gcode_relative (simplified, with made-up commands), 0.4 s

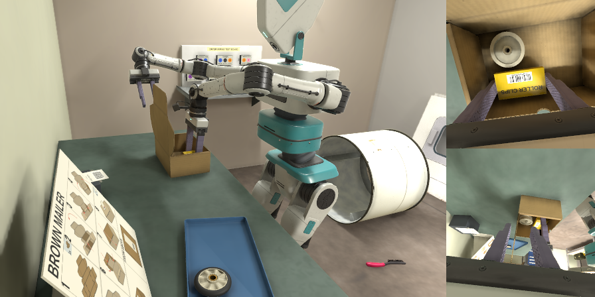R 558 -311 199, 2 71 -71, -100 3 0, 41. L 457 -54 40, 10 0 -99, -3 -100 0, 98. Base. Camera 883 1075 554, -41 -83 -37, -90 43 4

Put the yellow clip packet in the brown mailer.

T2 G91 G1 X-0.5 Y-0.6 Z-16.7 A0.2 B0.1 C0.1 S112.6
